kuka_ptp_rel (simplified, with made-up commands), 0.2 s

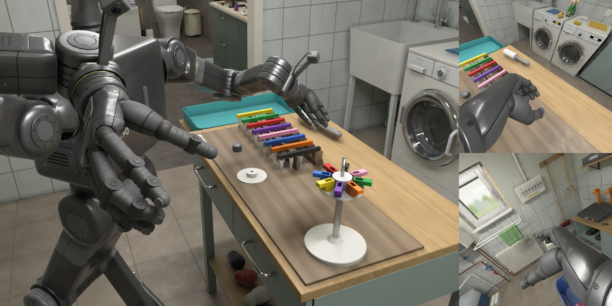R joints 5 124 17 137 -125 80 -11, 420 -377 507, 91 4 -42, 8 -99 8, 96, tips 15 -12 123, 21 106 124, 4 106 125, -13 107 122, -28 104 102. L joints 10 60 -5 134 21 -115 141, 383 435 221, 64 3 -77, 22 -97 14, 27, tips 15 -26 124, 21 -68 126, 4 -68 125, -12 -69 122, -28 -71 109. Torso joints 378. Base. Camera 617 -690 724, -38 80 -47, 91 41 -3

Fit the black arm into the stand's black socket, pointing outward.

R: PTP_REL {A1 0.08, A2 0.00, A3 0.02, A4 -0.08, A5 0.09, A6 -0.03, A7 -0.12}
L: PTP_REL {A1 4.90, A2 9.96, A3 -9.96, A4 -5.52, A5 12.20, A6 0.31, A7 10.94}
